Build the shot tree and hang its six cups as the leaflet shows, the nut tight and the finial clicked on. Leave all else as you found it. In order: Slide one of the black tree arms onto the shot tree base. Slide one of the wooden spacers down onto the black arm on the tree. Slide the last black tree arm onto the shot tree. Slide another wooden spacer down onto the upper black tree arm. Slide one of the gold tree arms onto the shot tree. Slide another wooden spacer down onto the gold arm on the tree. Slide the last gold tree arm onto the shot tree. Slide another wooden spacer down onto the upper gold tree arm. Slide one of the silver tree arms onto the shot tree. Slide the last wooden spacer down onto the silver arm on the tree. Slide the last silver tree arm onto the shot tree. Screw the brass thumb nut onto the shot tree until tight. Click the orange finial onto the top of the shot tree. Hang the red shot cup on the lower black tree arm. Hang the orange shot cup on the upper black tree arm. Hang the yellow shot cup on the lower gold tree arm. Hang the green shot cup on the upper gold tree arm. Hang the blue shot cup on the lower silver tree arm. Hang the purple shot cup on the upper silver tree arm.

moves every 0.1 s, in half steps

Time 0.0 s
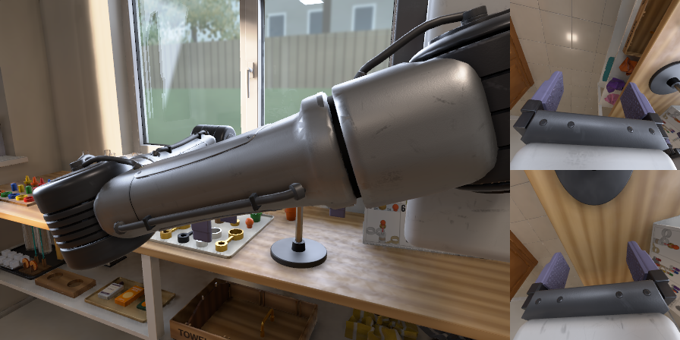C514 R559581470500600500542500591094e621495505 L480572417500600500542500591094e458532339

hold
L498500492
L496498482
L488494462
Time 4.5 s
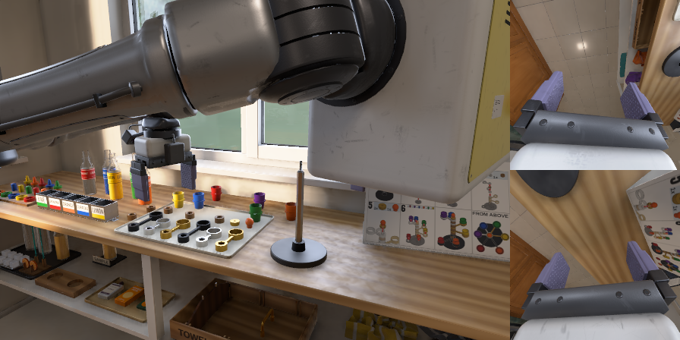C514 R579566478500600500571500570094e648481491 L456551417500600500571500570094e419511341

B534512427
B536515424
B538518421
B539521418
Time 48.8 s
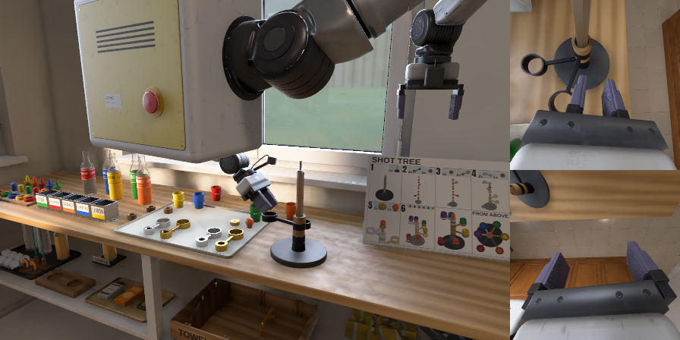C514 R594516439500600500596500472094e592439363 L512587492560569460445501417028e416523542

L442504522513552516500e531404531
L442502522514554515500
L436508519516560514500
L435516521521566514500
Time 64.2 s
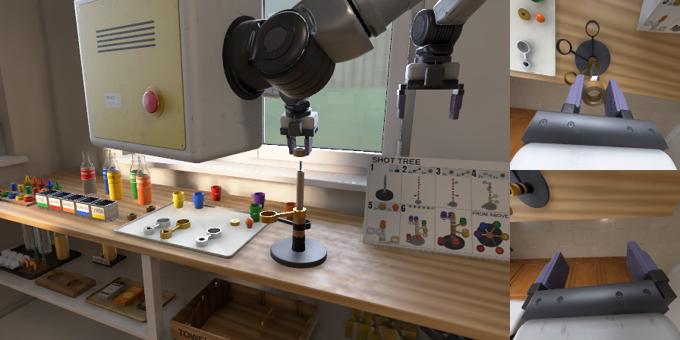C514 R594516439500600500596500472094e592439363 L533545490511597523591500459035e468496535

L510508497
hold
hold
hold
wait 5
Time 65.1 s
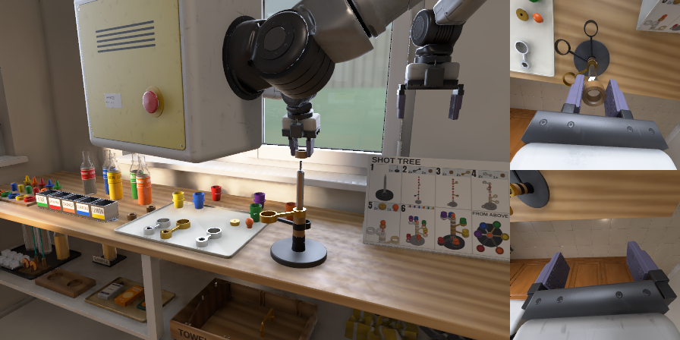C514 R594516439500600500596500472094e592439363 L534546490511597523591500458035e469496534

L499512498
L499526498
L500536500
L500540500
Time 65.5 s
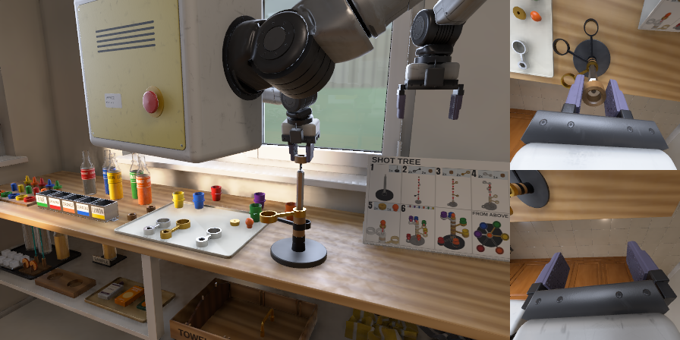C514 R594516439500600500596500472094e592439363 L534550490510597523591500458035e469499534

L500542500
L499542498502500499500
L500536500511500495500
L500532500523500488500
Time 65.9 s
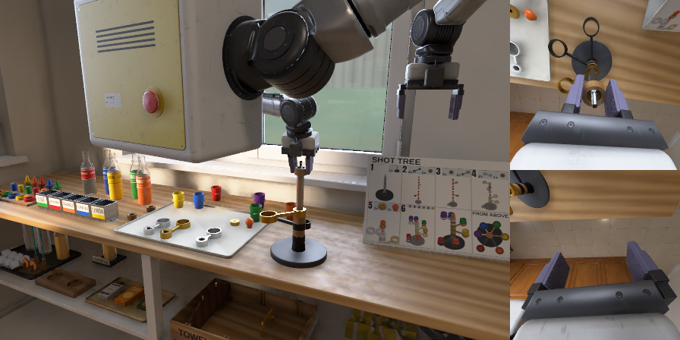C514 R594516439500600500596500472094e592439363 L534559490512596526591500458035e469504533

L500526500534500483500e522498487
L500522500542500481500
L500518500546500479500
L500516500547500479500
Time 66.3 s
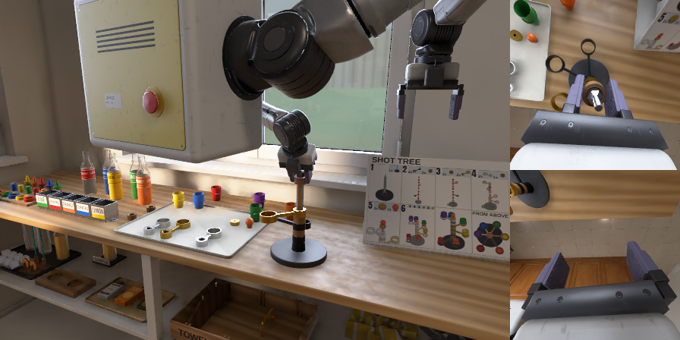C514 R594516439500600500596500472094e592439363 L534564490522584549591500458035e475505529

L500520500546500479500
L499530498542500481500e541516462
L499542498530500488500
L499550498514500493500
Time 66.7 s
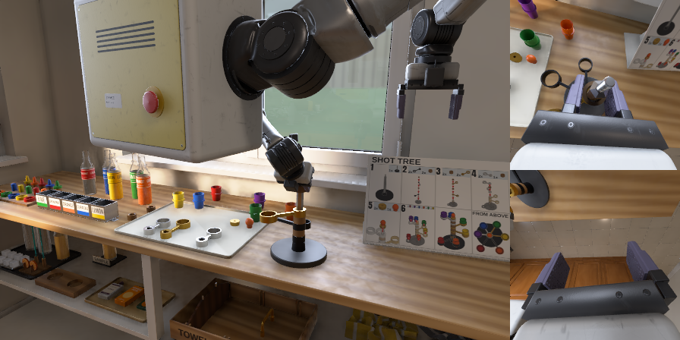C514 R594516439500600500596500472094e592439363 L534570490534559573591500458035e483509521

L500556500504500498500
L500554500
L500542500
L500526500500500500512e503512492
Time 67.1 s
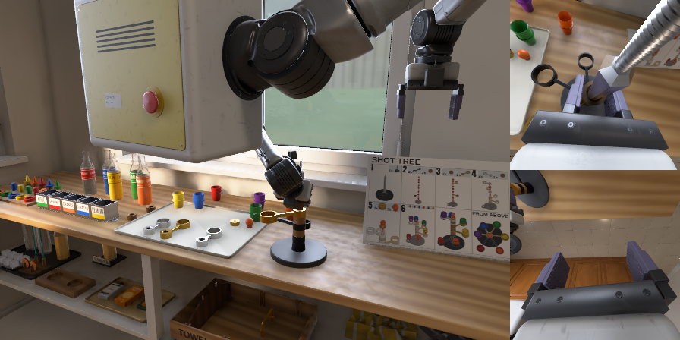C514 R594516439500600500596500472094e592439363 L534581490534558574591500458035e483516519

L500514500
hold
hold
hold
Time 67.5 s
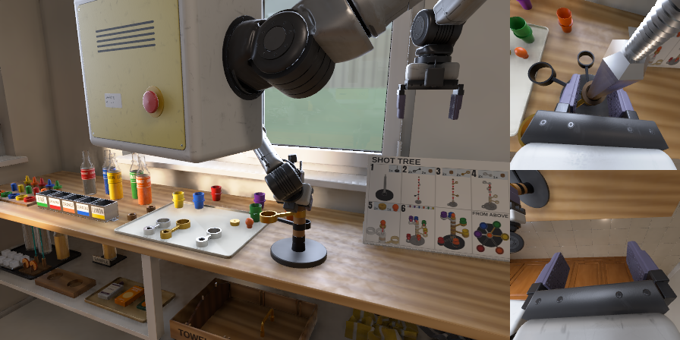C514 R594516439500600500596500472094e592439363 L534583490534557574591500458047e484517518

hold
hold
hold
L495494489
L487486478500502500481
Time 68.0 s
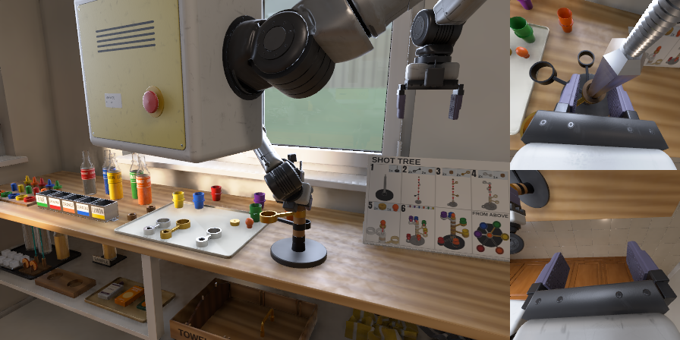C514 R594516439500600500596500472094e592439363 L533582488535557574591500458047e484517518

L470476466498512501500
L449472461495524503500e493476517
L425478470492544506500e478458536
L409488483489564510500e458442555
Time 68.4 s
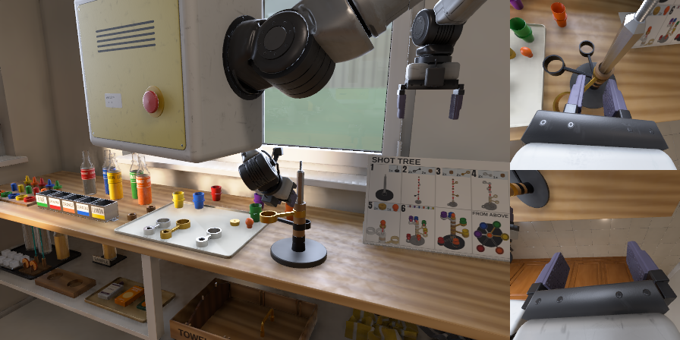C514 R594516439500600500596500472094e592439363 L521577481549562561578500437028e482512522

L400498501488574513500e419450576
L398502511489576514500e369472592
L397504518490578516500e326476595
L398504524493578517500e301468581
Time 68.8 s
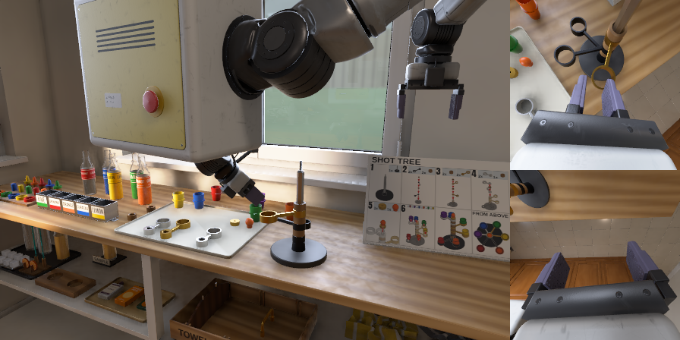C514 R594516439500600500596500472094e592439363 L502577483565570528539500408028e457504540

L399504530495578516500e289452561
L401502534497576517500e299436536
L415502531500564513500e333450510
L435502526501552511500e368468494
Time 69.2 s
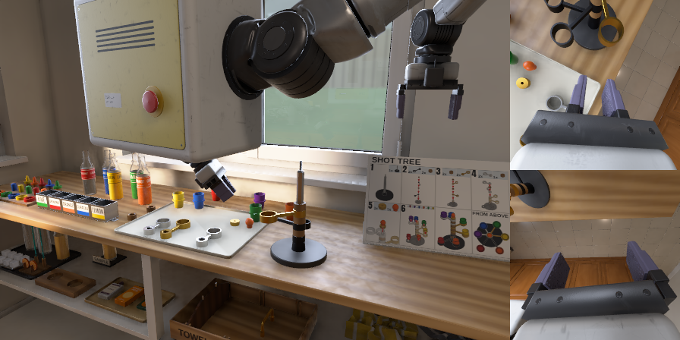C514 R594516439500600500596500472094e592439363 L482577490562578493487501401028e417493548

L445504523501546511500e388480486
L447502524503542510500e404484483
L453504523504536507500e427488483
L459504521503534505500e446484487
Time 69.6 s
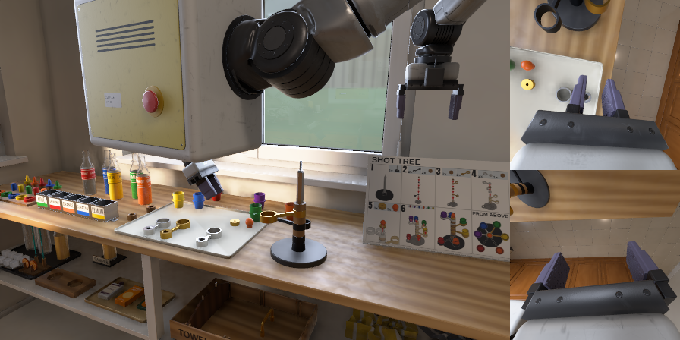C514 R594516439500600500596500472094e592439363 L470578495551582475456500410028e396490545

L462506521504534507500e451490487
L459508521504534507500e458494487
L456508520504536507500e460496487
L456512524505540506500e467500487
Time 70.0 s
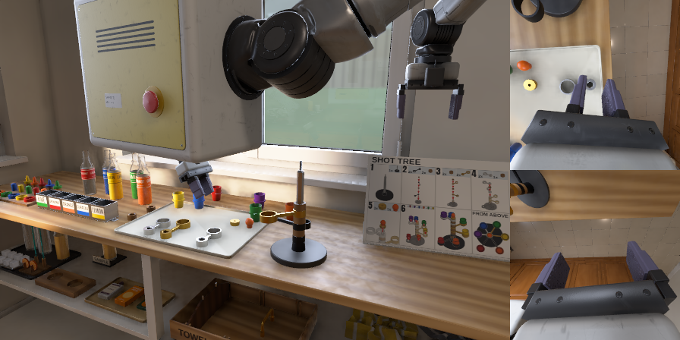C514 R594516439500600500596500472094e592439363 L461580500539585466435500424028e386488542

L454516525505542506500e475500490
L453516526507544505500e475502490
L443528537510556506500e470520484
L430542548513570509500e466538481
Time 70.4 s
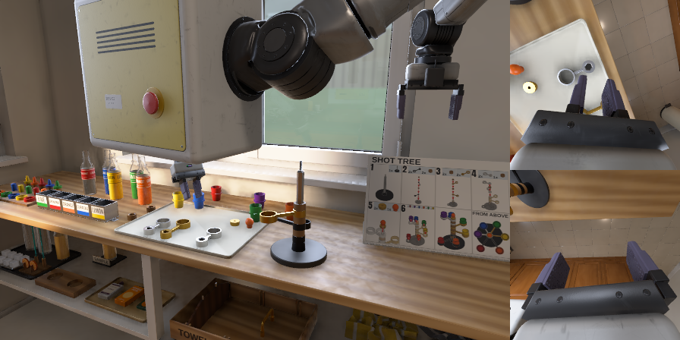C514 R594516439500600500596500472094e592439363 L450585507521589460412500453028e380490539

L429554555517576507500e474546484
L436564559518578504500e487550488
L443574560516578501500e496554491
L446580558517576498500e501552493
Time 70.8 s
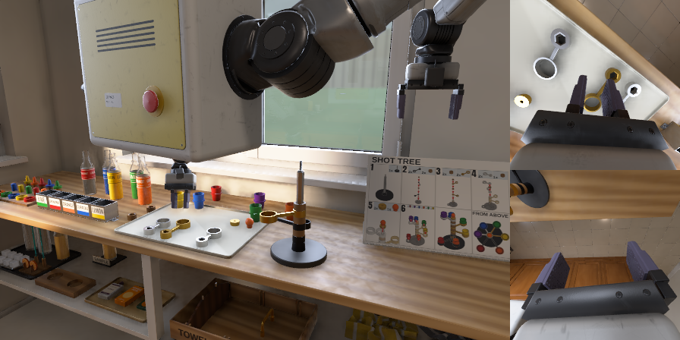C514 R594516439500600500596500472094e592439363 L436599520498594466400500508028e376500537

L454574552515566499500e511540499
L465564542513552498500e514530502
L481548529509534496500e509522500
L489534514505518497500e503522496
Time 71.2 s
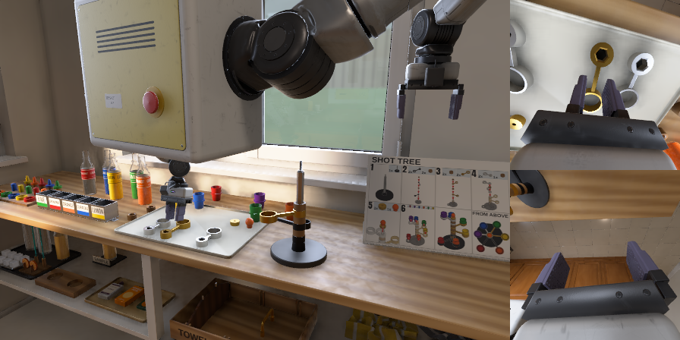C514 R594516439500600500596500472094e592439363 L430611528490596475408500540028e378507536

L496518504502508499500
hold
L501500502
hold
hold
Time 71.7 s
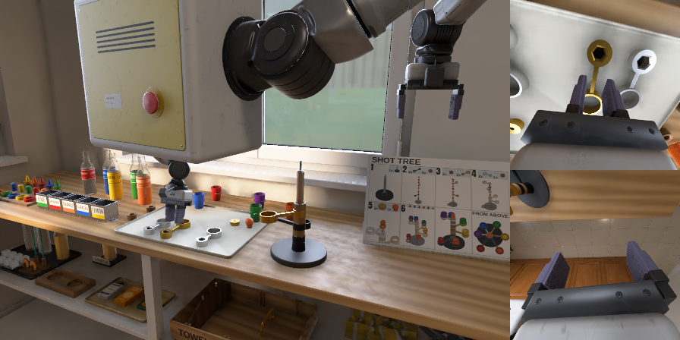C514 R594516439500600500596500472094e592439363 L430613528489596476409500542028e378509536

L502512499
L503526501
L501532502
L500530500502500499472
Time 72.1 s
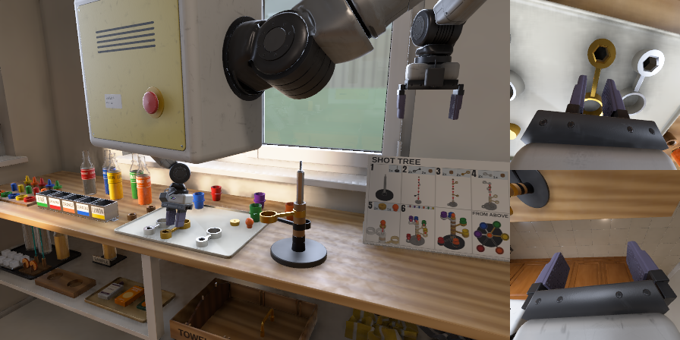C514 R594516439500600500596500472094e592439363 L430616528489596476409500542028e381511537

L500522500
L500512500
hold
hold
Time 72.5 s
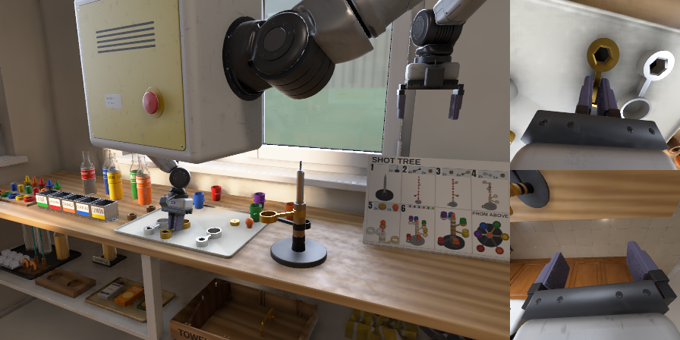C514 R594516439500600500596500472094e592439363 L430620528490597477409500542008e382513537

L500500500
hold
hold
hold
L500488500
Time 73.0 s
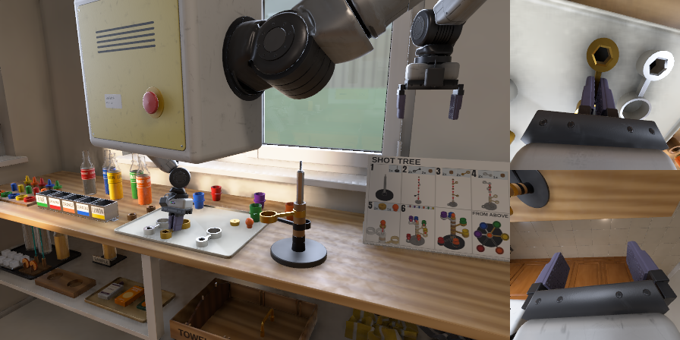C514 R594516439500600500596500472094e592439363 L430620528489597477409500542007e382513537

L503472501500496500500
L511450499500484500500
L521430498500472500500
L533410495498456501500
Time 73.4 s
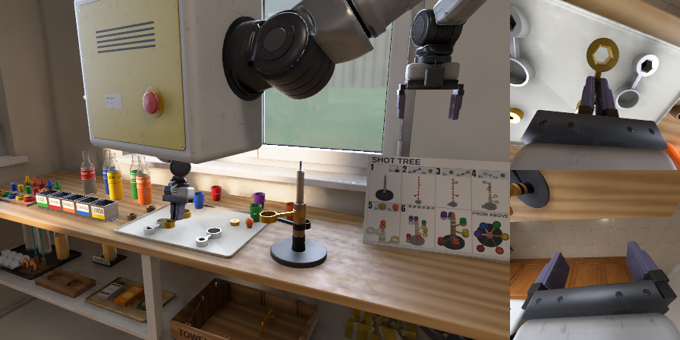C514 R594516439500600500596500472094e592439363 L432611528492597476405500532007e377509536

L542396495498442501500
L548386494500434500500e470456490
L551384495500430500500
L555382495500426500500
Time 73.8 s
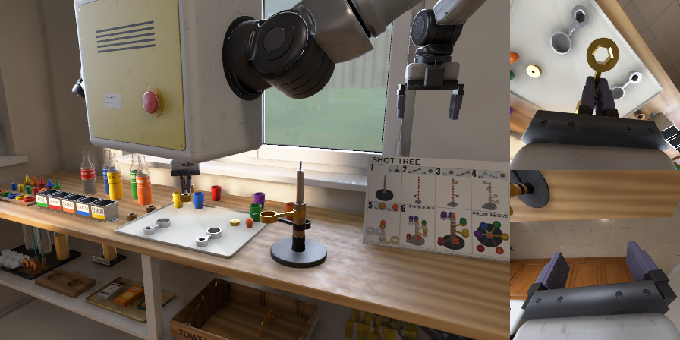C514 R594516439500600500596500472094e592439363 L443584527505597476402500479007e371500533

L555384493498426501500
L558388491498424501500
L564394488500424500500
L568406484500424500500e524476517
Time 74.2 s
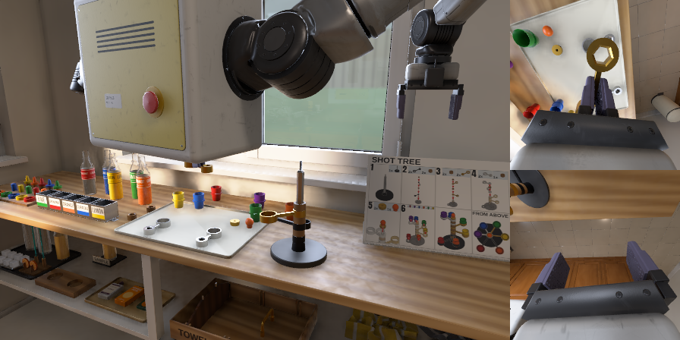C514 R594516439500600500596500472094e592439363 L454563525516597481423500436007e369494533

L573414481500422500500e538476526
L580426476500422500500e560480535
L585438469498424501500e581484542
L593454463498422501500e602488548
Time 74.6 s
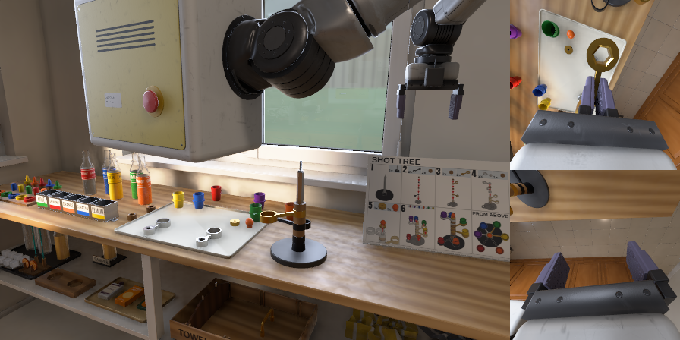C514 R594516439500600500596500472094e592439363 L473546519524597494476500403007e381490540

L599466457500422500500e629488548
L604482448500422500500e651492543
L607494442500424500500
L607498438499424498500
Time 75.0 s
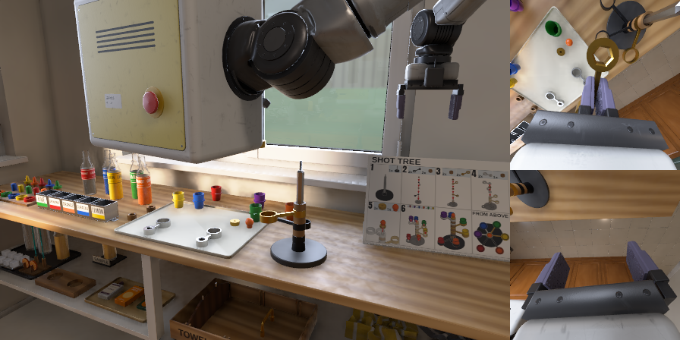C514 R594516439500600500596500472094e592439363 L495542507523597508531501405007e412489548

L608500435499424498500
L603500429500424500500
L598500422500424500500e669508463
L589500418499426498500
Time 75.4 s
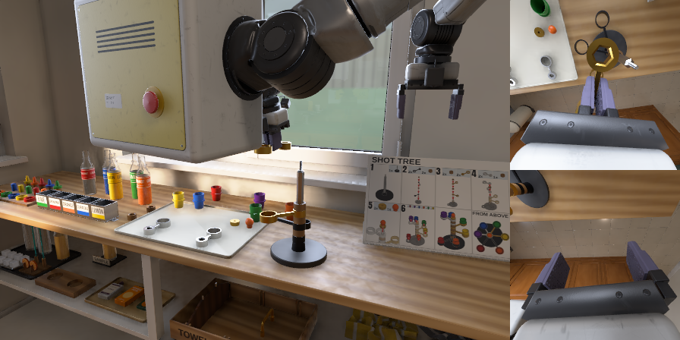C514 R594516439500600500596500472094e592439363 L514542494516597518572501431007e450491544

L577502417500430500500
L561506425500440500500
L548508440501454497500
L529514463499472498500
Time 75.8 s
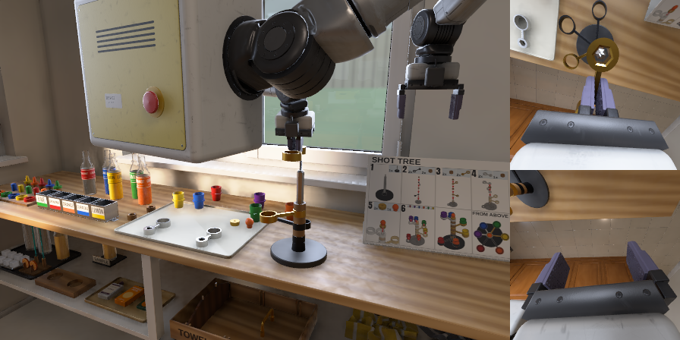C514 R594516439500600500596500472094e592439363 L529544477507597524596500471007e474495531

L515516481500484500500
L505512493
hold
hold
hold
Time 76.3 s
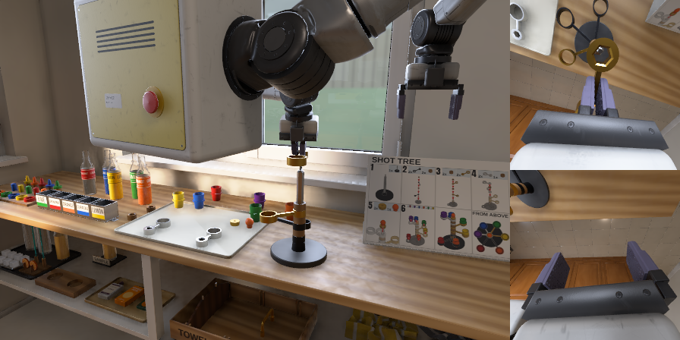C514 R594516439500600500596500472094e592439363 L530546475506597524597500475007e477497529

L501512502
L501524502
L498534501
L497538499
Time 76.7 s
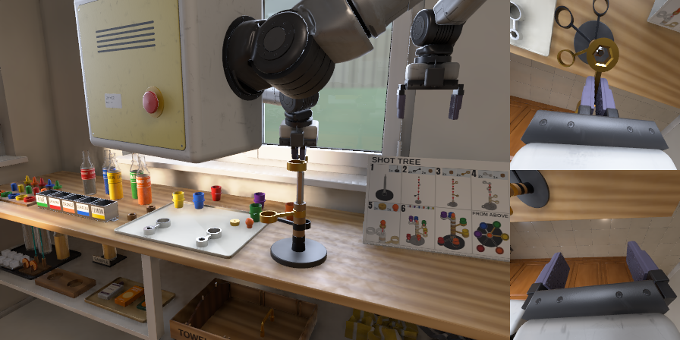C514 R594516439500600500596500472094e592439363 L530550476506597524597500475007e477500529

L500542500e499516498
L500542500
L500544500
L499552498500500500500
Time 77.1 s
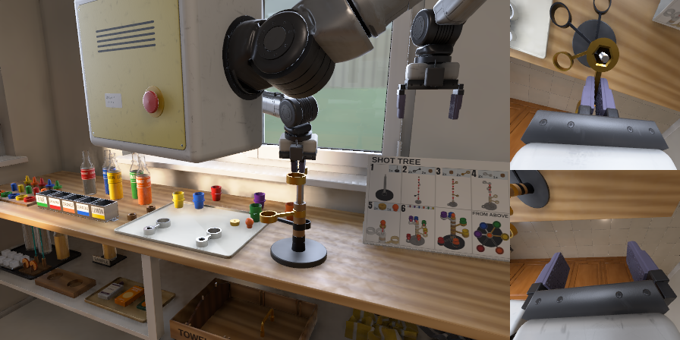C514 R594516439500600500596500472094e592439363 L530558476506597524597500475007e477504528

L499564498
L499570498
L499568498
L499558498
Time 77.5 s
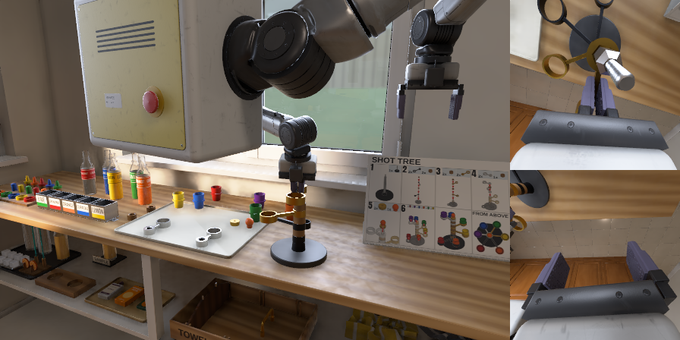C514 R594516439500600500596500472094e592439363 L530572476506597524597500475007e476513526

L499540498e499518494
L499524498500500500521
L499514498
hold
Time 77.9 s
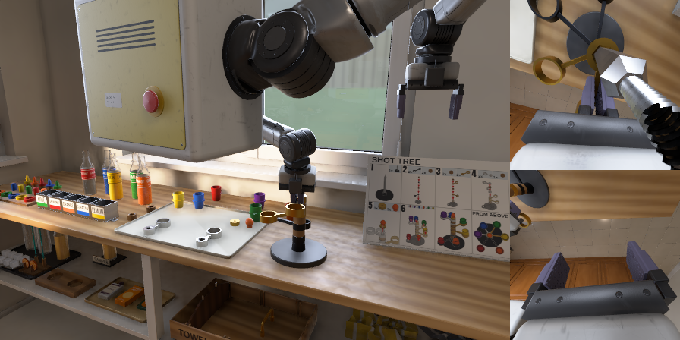C514 R594516439500600500596500472094e592439363 L530580476506597525597500475010e476516525

hold
hold
hold
hold
hold
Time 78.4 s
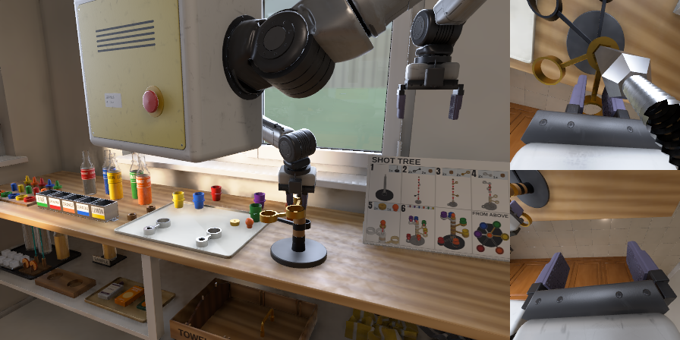C514 R594516439500600500596500472094e592439363 L530580476506597525597500475028e476516525

L501488497
L498474496
L485464501500496500500
L468464512500492500500
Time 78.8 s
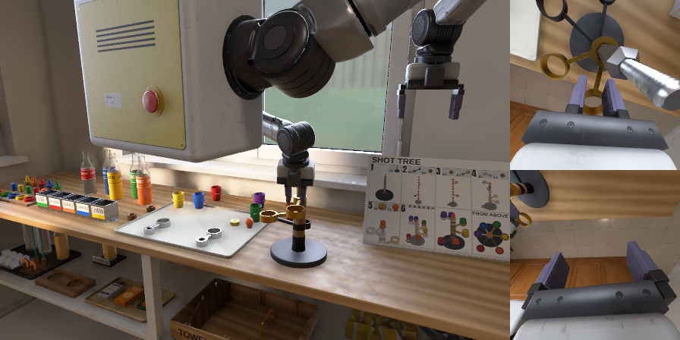C514 R594516439500600500596500472094e592439363 L529575476506597525597500476028e475514526

L440474528500486500500e455486536
L414490543500478500519e430490548
L395506554500472500500e408500553
L387514561500470500500e393506549
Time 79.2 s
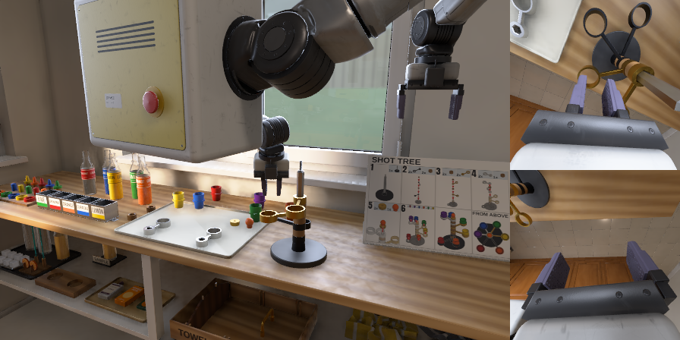C514 R594516439500600500596500472094e592439363 L509573486502597525600499493028e462512536

L385520564500470500500e379508545
L386524563501472502500e376506537
L388526562501472502500e371502528
L388528562501470502500e365498520
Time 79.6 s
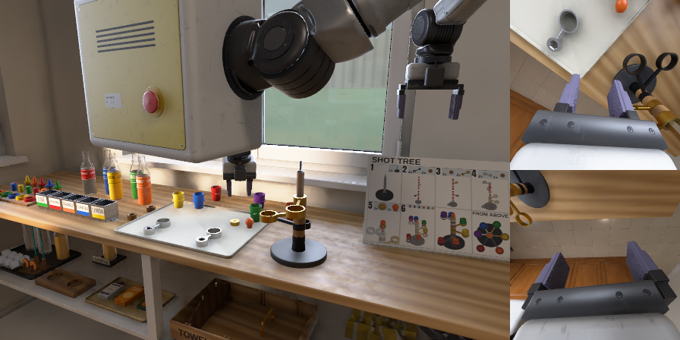C514 R594516439500600500596500472094e592439363 L485578499497597525599500515047e435513544

L389530564500470500500e361496509
L388532562500470500500e361490500
L388532562500470500500
L391532563501472502500
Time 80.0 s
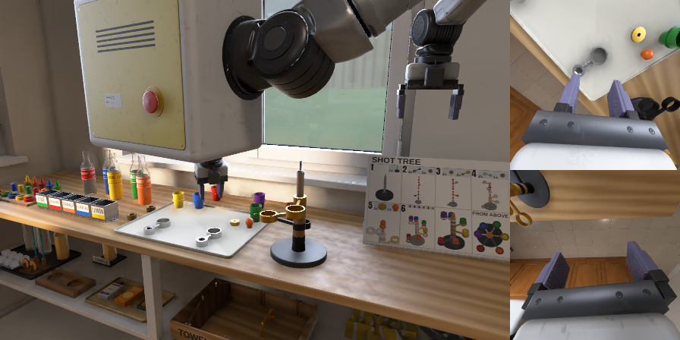C514 R594516439500600500596500472094e592439363 L462584513491597524593499536047e405511544

L389534564501472502500
L391534563500472500500e384474464
L391534563500470500500e393472460
L391534563500472500500e403476454
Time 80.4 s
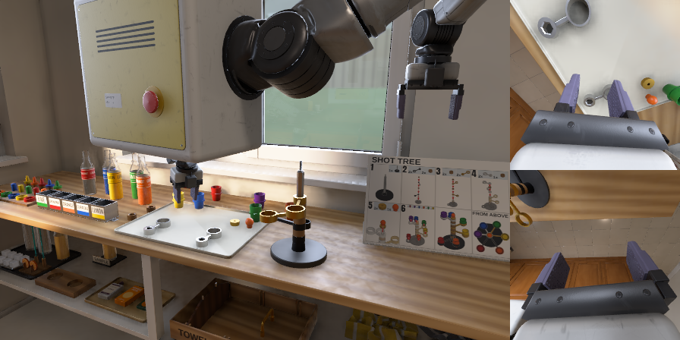C514 R594516439500600500596500472094e592439363 L438592527486597521583500555047e379507537

L390534562500472500500e414476453
L390534562501472502500e428474458
L391534563501470502500
L391536563500470500500
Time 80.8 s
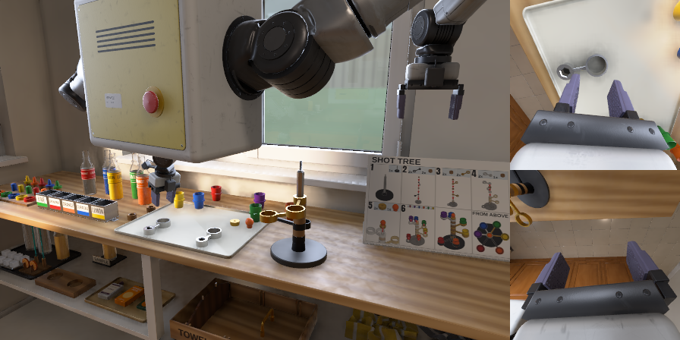C514 R594516439500600500596500472094e592439363 L418598538482597518572500569047e363502528

L391536563500472500500
L393536562500472500500
L394536562502472499500
L395538559503472501500
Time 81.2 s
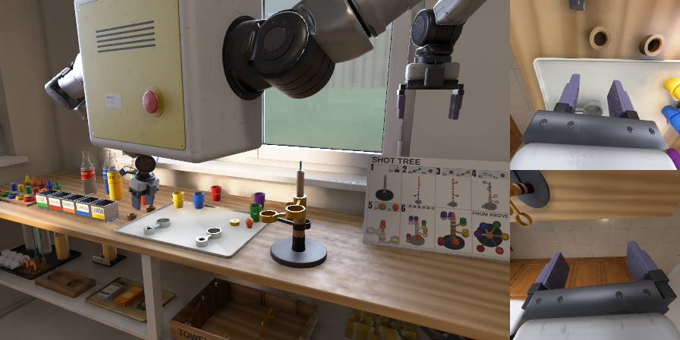C514 R594516439500600500596500472094e592439363 L392607554479597514553500585047e356500522

L410534552501476502500
L429530542500482500500
L453524528500488500500e512506510
L474518515
